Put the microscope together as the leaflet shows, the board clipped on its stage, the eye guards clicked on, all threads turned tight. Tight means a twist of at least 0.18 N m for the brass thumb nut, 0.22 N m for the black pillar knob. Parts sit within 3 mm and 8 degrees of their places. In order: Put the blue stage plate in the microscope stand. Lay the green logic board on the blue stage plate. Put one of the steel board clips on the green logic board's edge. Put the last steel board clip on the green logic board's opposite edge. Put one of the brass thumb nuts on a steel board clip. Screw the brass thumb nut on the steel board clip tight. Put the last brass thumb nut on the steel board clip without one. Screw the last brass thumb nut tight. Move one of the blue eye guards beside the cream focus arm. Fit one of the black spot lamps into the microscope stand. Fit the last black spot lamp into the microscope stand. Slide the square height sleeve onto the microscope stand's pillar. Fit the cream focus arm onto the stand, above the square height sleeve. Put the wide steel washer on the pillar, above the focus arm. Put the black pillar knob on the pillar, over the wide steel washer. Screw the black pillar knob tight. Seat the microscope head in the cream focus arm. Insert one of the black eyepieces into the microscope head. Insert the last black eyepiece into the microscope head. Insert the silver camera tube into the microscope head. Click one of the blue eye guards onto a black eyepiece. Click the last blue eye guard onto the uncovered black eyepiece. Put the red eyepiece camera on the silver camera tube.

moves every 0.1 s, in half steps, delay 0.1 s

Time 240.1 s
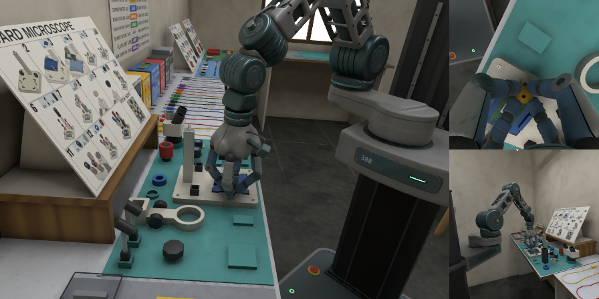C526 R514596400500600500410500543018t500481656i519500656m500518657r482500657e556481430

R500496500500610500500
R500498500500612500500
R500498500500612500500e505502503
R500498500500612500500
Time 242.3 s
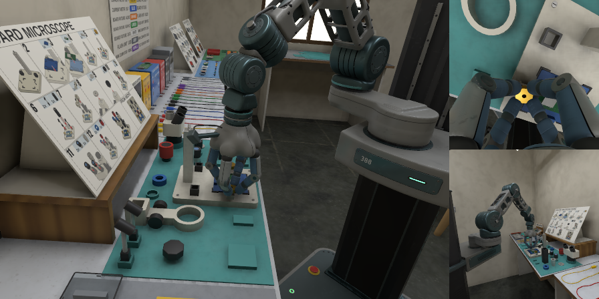C526 R514596400500600500538500592018t500481656i519500657m500519657r482500657e556481431

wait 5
Rt500517491i472500483m500471482r528500482
Rt500503499i495500498m500495498r505500498
Rt500498500i502500500m500502500r498500500
Rt500496500i504500500m500503500r497500500
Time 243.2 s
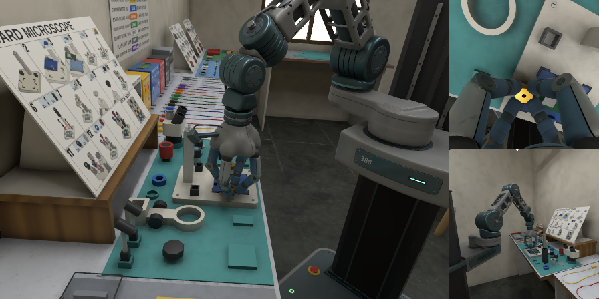C526 R514596400500600500539500592021t500480656i520500657m500520658r480500657e556481431

Rt500492499i508500499m500509499r492500499
Rt500486500i513500500m500515499r486500499
Rt500490501m500512500r488500500
Rm500506500r493500500
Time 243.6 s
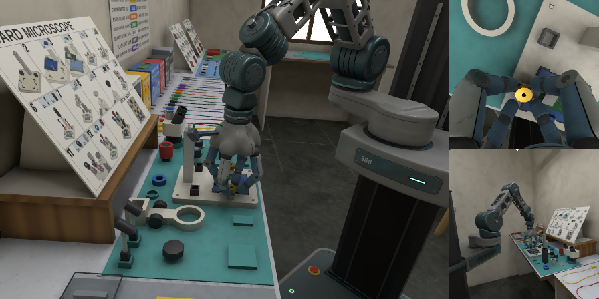C526 R514595400500600500540500592043t500469656i530500657m500531657r470500657e556481431

Rt500499501
hold
R500492500
R500472500
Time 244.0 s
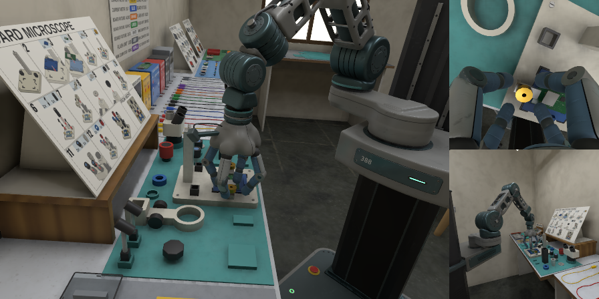C526 R514595400500600500540500592049t500466657i534500657m500534657r465500657e557481431

R500446500500496500500
R500420500500486500500e534470525
R493406505500476500500
R481400517502464501500
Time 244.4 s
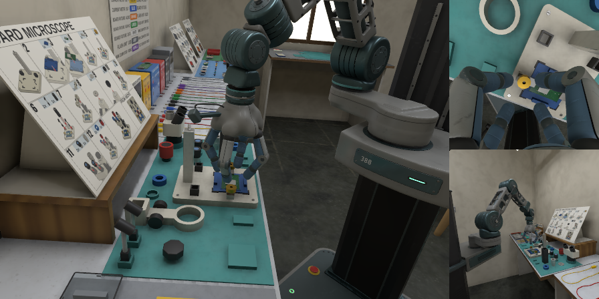C526 R513579400499600500531500595049t500466657i534500657m500534657r465500657e563475436

R461408528503454499500
R438424531503448499500
R419440531503446499500
R406452531502446501500
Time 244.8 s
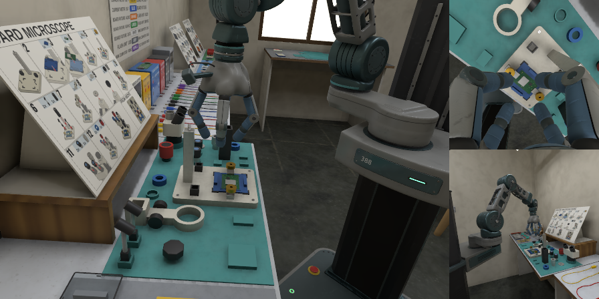C526 R502563407499600501495499600049t500466657i534500657m500534657r465500657e561472439

R400460528502446501500
R398466524503444502500
R403484520503444502500e433534484
R419522515503446502500e441540486
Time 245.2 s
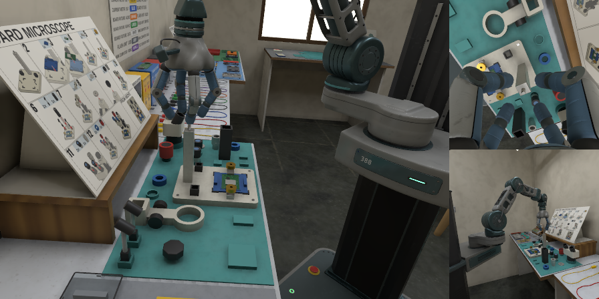C526 R478556412498600501451498587049t500466657i534500657m500534657r465500657e548477437

R442562512503448502500e453540489
R472590504503448502500e468538491
R493600500503452502500
R502592501502462501500
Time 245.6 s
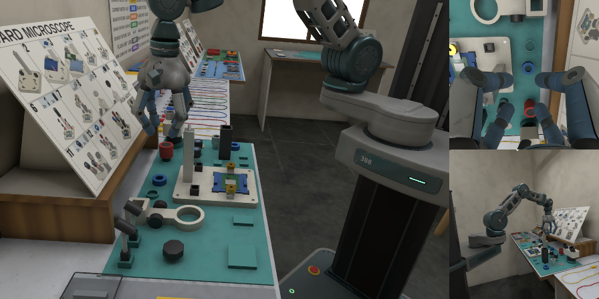C526 R473572414497600503426496567049t500466657i534500657m500534657r465500657e540485435

R500574500502472501500
R500554500
R499534502499496502500
R499514502
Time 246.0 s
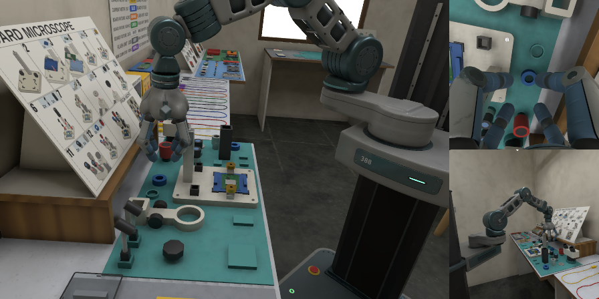C526 R473584414496600503418495557049t500466657i534500657m500534657r465500657e537489434

hold
R500500500
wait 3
R500502500
hold
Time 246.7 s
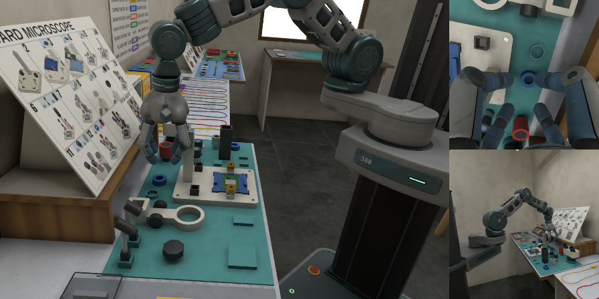C526 R473585414496600502418495557049t500466657i534500657m500534657r465500657e537489435

R500502500
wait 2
Rt500501500m500494500r504500500
Rm500492501
Rt500501500m500482493
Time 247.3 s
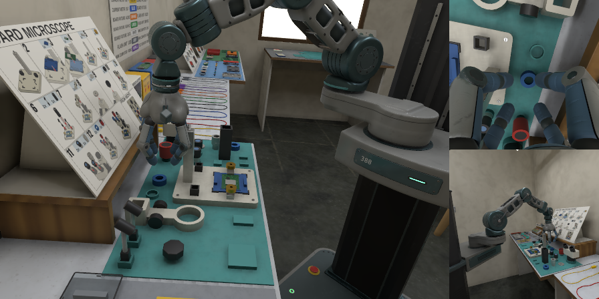C526 R473585414496600502418495557046t500466657i534500657m500532657r467500657e537489435

Rm500482492
Rm500483492
Rm500484490
Rm500485489
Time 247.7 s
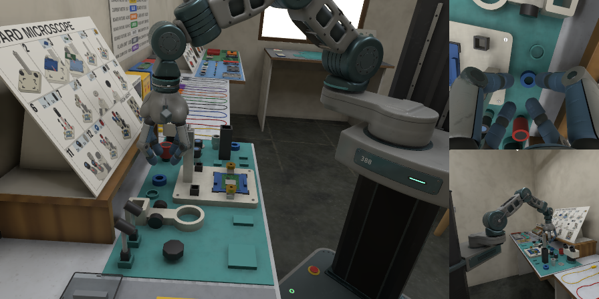C526 R473585414496600502418495557026t500467657i534500657m500512650r469500657e537489435

Rm500485489
Rm500486488
Rm500487487
Rm500488486
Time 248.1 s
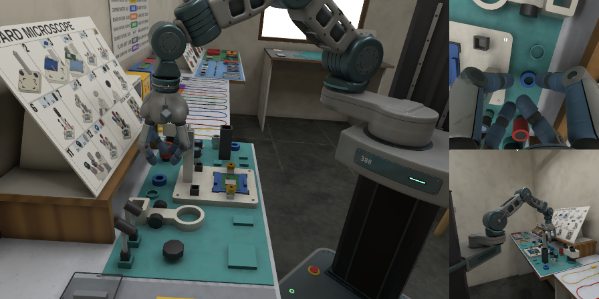C526 R473585414496600502418495557006t500467657i534500657m500492634r469500657e537489435

Rm500489486
Rm500490485
Rm500491485
Rm500494487r500500501
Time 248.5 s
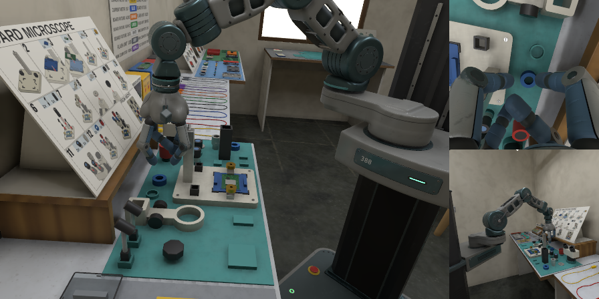C526 R473585414496600502418495557000t500467657i534500657m500480619r469500657e537489435

Rm500497489
Rm500499491
R500502500m500499497
R496524502m500500497
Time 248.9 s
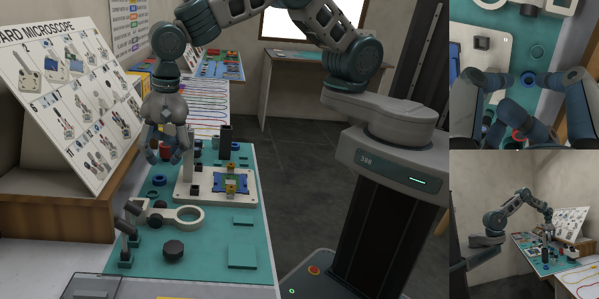C526 R473585414496600502418495557000t500467657i534500657m500476605r469500658e537490435

R491548507m500500497
R488562509m500500498e479536500
R488562509m500500497e481538501
R490552508e486530501
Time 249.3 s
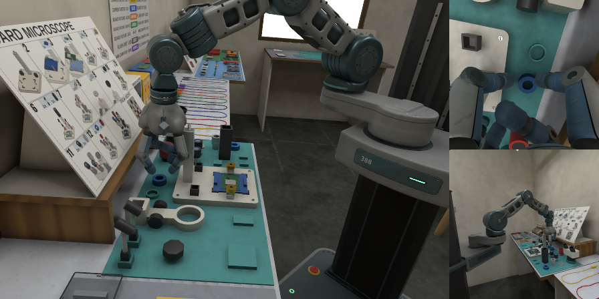C526 R471595415496600503418496557000t500467657i534500657m500476603r469500658e532496434

R493540508e486524501
R496522502m500500498
Rm500500498
hold
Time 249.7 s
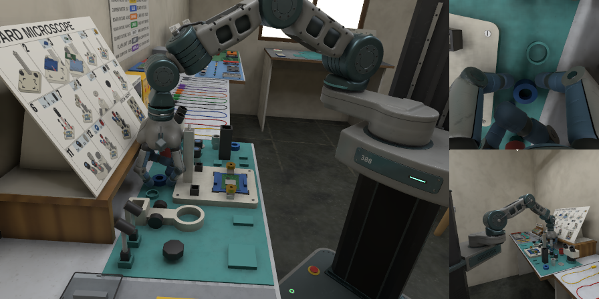C526 R469602417496600502418496557000t500467657i534500657m500476601r469500658e530500434

Rm500500498
Ri498500500r502500500
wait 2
Ri498500500r502500500
Rr502500500
Ri498500500r502500500
Ri498500500r502500500
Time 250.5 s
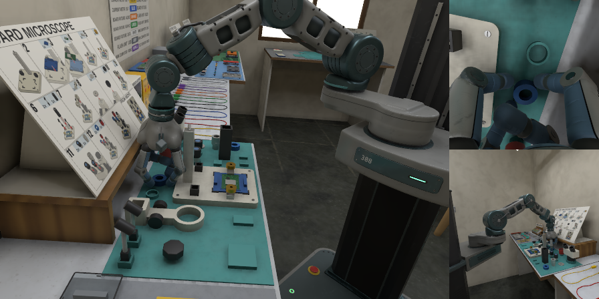C526 R470602416496600502418495557000t500467657i530500657m500476599r474500658e531499434

Rr502500500
Ri498500500r502500500
Ri498500500r502500500
Ri498500500r502500500
Ri498500500r502500500
Ri498500500r502500500
Rr502500500
Ri498500500r502500500
hold
Rr502500500
Ri498500500
R501488498r502500500
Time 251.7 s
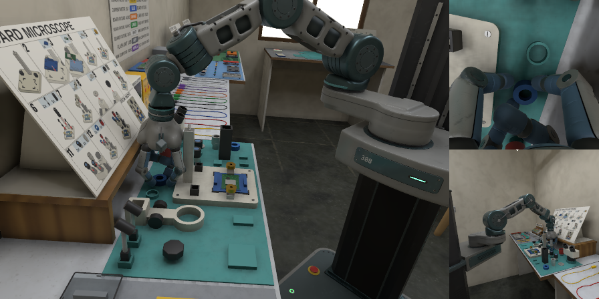C526 R470602416496600502418495557000t500467657i528500658m500476599r476500659e531499434

R505472496
R510448492
R512426491
R510410492
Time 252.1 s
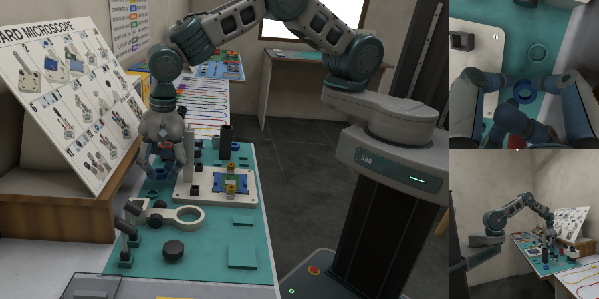C526 R471592415496600502418495557000t500467657i528500658m500476599r476500659e534493435

R506400494e528462507
R503396495
R505396496
R519410476
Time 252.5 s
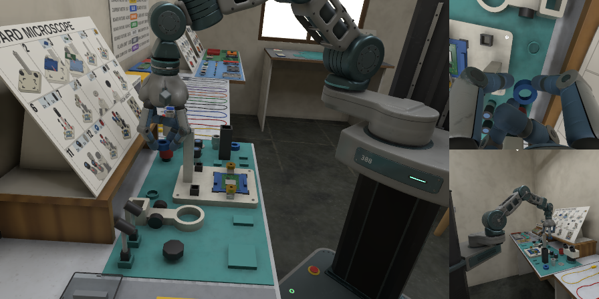C526 R472570414495600502418495557000t500467657i528500658m500476599r476500659e540484436

R536432454
R553470436
R561508427
R562532425e526498471
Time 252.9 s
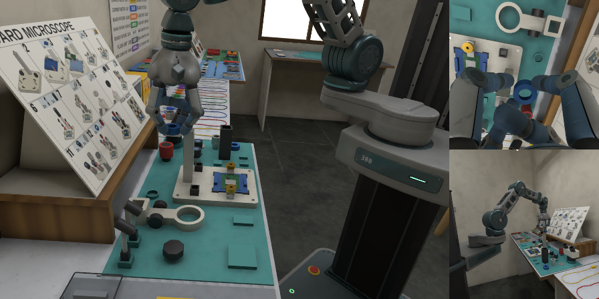C526 R483563402496600502418495557000t500467657i528500658m500476599r476500659e547478432

R564540426e522506471
R563544428
R561550431
R554562435
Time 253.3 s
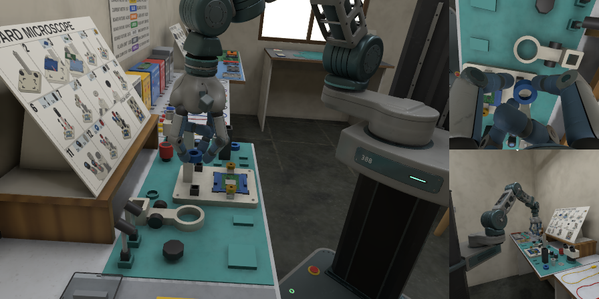C526 R497574385496600503418495557000t500467657i528500658m500476599r476500659e551479425

R548568442
R541578454
R532586465
R520584477e489542471
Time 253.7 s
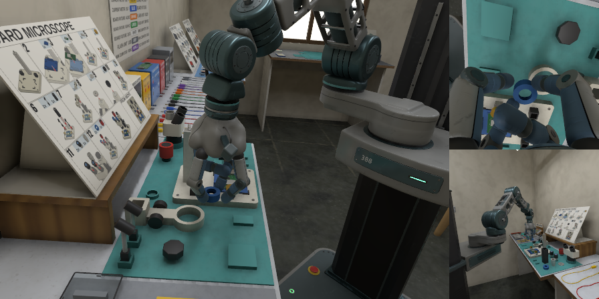C526 R504589376496600503418495557000t500467657i528500658m500476599r476500659e550485416

R512572488
R504554498
R500538500
R500520500
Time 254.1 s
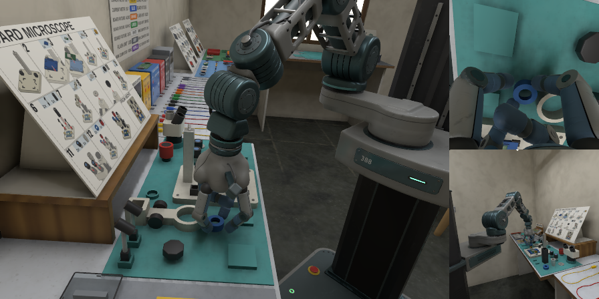C526 R506602375496600503418495557000t500467657i528500658m500476599r476500659e548491413

hold
R500500500
hold
Ri502500500r498500500
hold
Rr498500500
Ri502500499r498500499
Ri502500499
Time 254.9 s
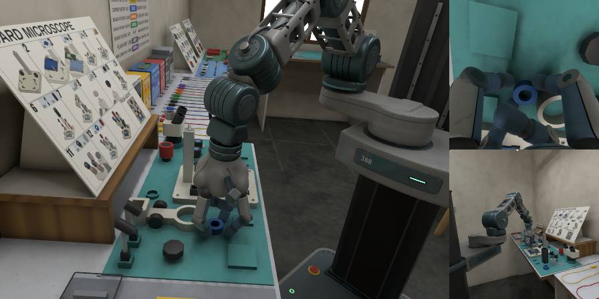C526 R506602375496600502418495557000t500467657i530500657m500476599r474500658e548492413

Rr498500499
Ri503500500r498500500
Ri504500500
Rr498500499
hold
Rr498500499
hold
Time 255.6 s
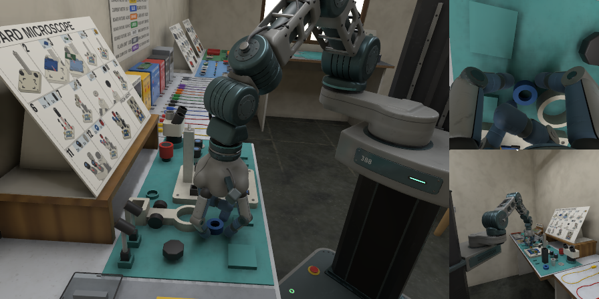C526 R506602375496600502418495557000t500467657i535500657m500476599r470500657e548492413

Rr499500500
R500498500
R500486500
R500474500
R500470500
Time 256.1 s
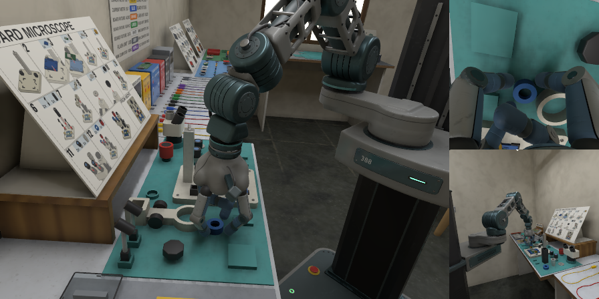C526 R506600375496600502418495557000t500467657i535500657m500476599r470500657e549490413

R500478500
R500488500
R500496500
hold
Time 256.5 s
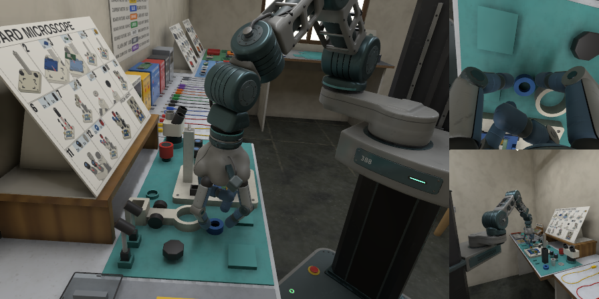C526 R506596375496600502418495557000t500467657i535500657m500476599r470500657e549488414

hold
R497484498501496503500t500505500i496500500m500535550r502500500
R491468495502490508500m500552559
R483458490503484515500i496500500
R476454486501478522500t500499500m500530519r499500500
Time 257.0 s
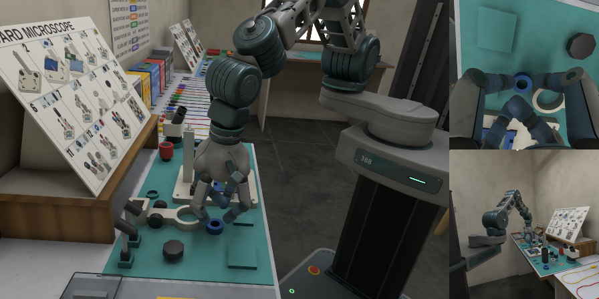C526 R504592374492600503416492553018t500471657i532500657m500508647r471500657e552485414

R469454482502474524500t500503499i495500499m500507504r505500499
R468458484506474525500t500501500i497500500m500504501r501500500
R464462482506474525500t500504499i495500498m500496498r506500498
R464464482507474527500t500499501i500500501m500503501r499500501e520496493
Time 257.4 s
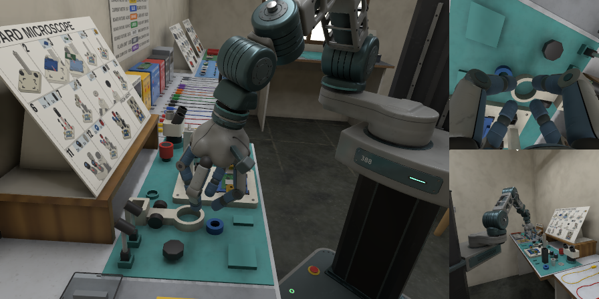C526 R496582370472596502410473534033t500473657i527500657m500525657r474500657e556482413

R464466482508476526500r498500501
R463466481510476527500
R459468479510476527500
R458470480511478525500
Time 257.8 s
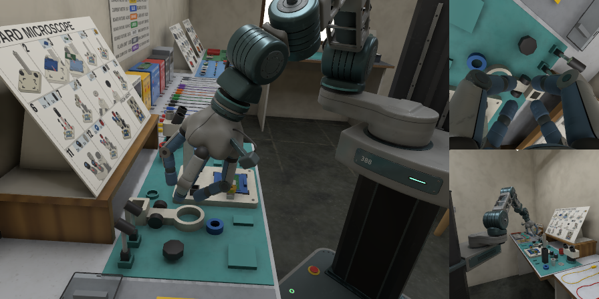C526 R489575366456590501411457517036t500472658i528500658m500527658r473500657e558481411

R460474481510480522500
R461484484509484519500
R468500488506490513500
R477512496
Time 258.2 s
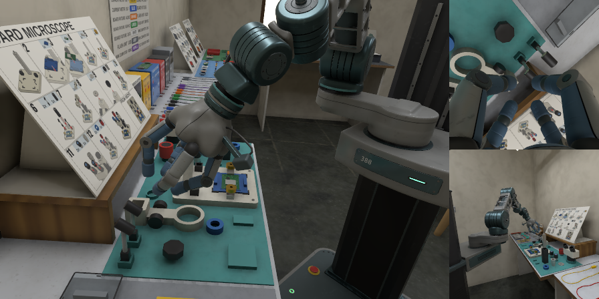C526 R479571362443582501418443501036t500472658i528500658m500528658r472500657e557483407

R488512500
R496504500
hold
hold
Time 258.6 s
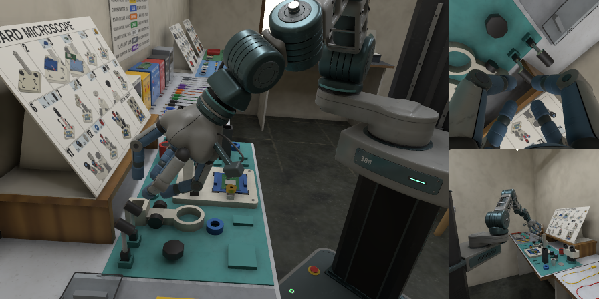C526 R478572362443582501418443501036t500472658i528500658m500528658r472500657e556484406

R487520502
R474540501
R467550501
R468546500
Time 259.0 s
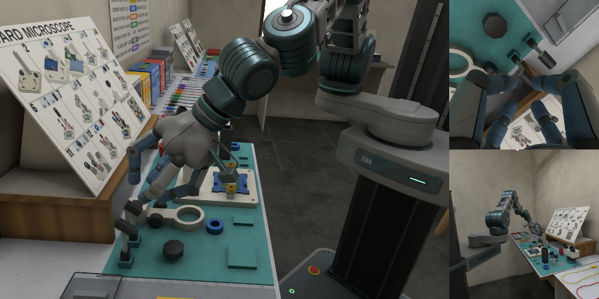C526 R474578362443582501418443501036t500472658i528500658m500528658r472500657e552488404

R475536499
R481528501
R489516503
R497504501
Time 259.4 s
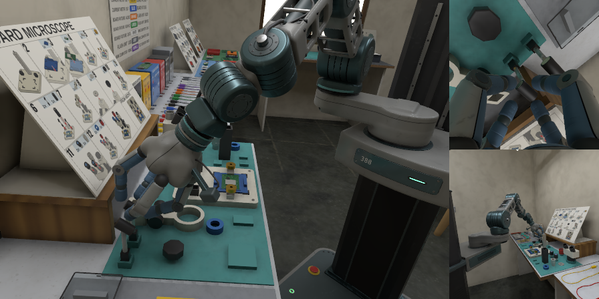C526 R469585363443582501418443501036t500472658i528500658m500528658r472500657e548492402

hold
hold
Rt500506500i494500500m500495500r505500500
hold
Rt500506500i494500500m500494500r505500500
